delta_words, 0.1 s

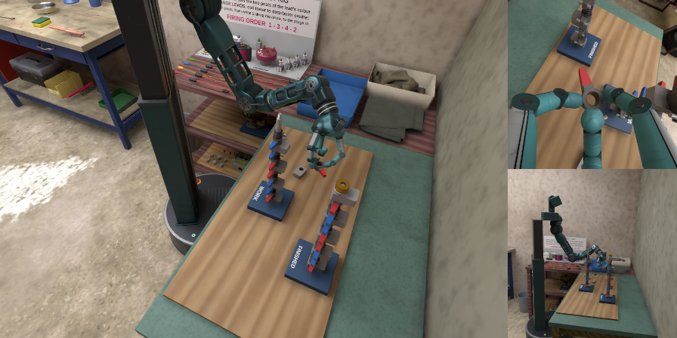R 208 630 610, -24 74 -63, -88 11 46, 27, tips 0 -23 142, 19 11 156, 19 -11 99. Base. Camera 842, 1 73 68, 100 -2 0

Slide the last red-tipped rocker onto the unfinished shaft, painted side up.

R left 10 up 56 away 8 cw 5 close 3t500502499i497499499m500500500
